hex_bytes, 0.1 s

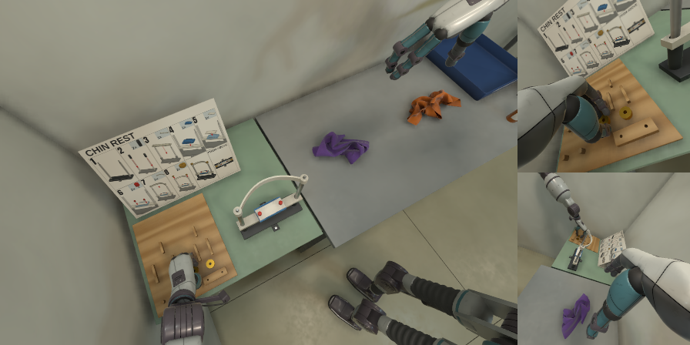R 376 402 447, 0 100 0, -98 0 -22, 119, tips 21 -14 152, 30 130 154, 6 130 155. L -223 816 17, -2 100 3, 53 4 -85, 18, tips 21 -37 153, 33 -75 154, 9 -77 154. Base. Camera 837, -2 91 40, 100 2 0

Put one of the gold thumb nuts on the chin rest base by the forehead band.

8008008008008008000008008008008008008008008008007F87FC7F0800800800F9E7F68358097FE7E88118097E880C800800800
